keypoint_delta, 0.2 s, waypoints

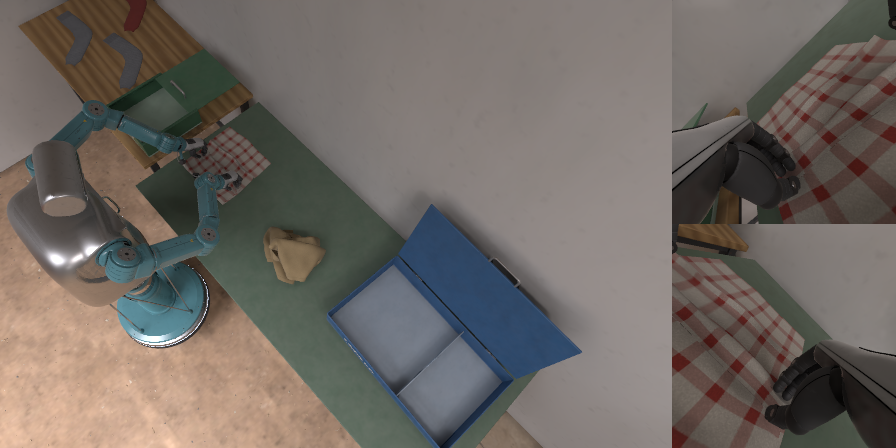R -389 1800 978, 2 100 2, 71 -3 71, 18, tips 15 31 124, 21 63 125, 4 64 125. L -550 1801 1140, 2 100 2, -71 3 -71, 9, tips 16 -37 122, 21 -59 124, 4 -63 125. Base. Camera 1827, 4 91 41, 100 -4 0

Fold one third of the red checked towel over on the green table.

R496500497497500496504500502t500499500i500501500m500500500 L496500497493500492508500506t499507502i500495501m500499501
